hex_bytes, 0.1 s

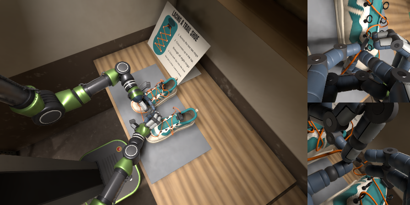R 19 673 252, 62 -18 77, 34 -81 -47, 15, tips 0 -16 129, 12 16 131, -12 15 131. L -11 673 262, 61 65 -45, 2 -58 -81, 0, tips 0 8 145, 12 -6 145, -12 22 98. Base. Camera 800, 0 91 41, 100 0 0

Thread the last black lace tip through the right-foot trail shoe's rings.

7EB8087DB800800800E16800800800800800800800800800800800800800800800FFF800800800800800800800800800800800800
